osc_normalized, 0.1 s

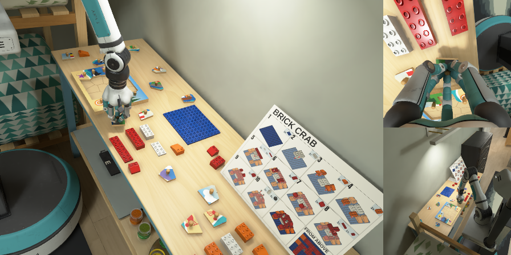R 420 -282 35, 0 0 -100, -30 95 0, 7, tips 0 -12 146, 12 -4 147, 7 10 147, -6 9 147, -10 -4 147. Base. Camera 71 -1067 792, 51 55 -67, 81 -56 16

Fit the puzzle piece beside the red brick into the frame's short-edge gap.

[0.003, 0.023, 0.097, 0.004, 0.000, 0.014, 1.00, 0.000, 0.000, 0.000, 0.000, 0.000, 0.000, 0.000, 0.000, 0.000, 0.000, 0.000, 0.000, 0.000, 0.000, 0.000, 0.000, 0.000, 0.000]
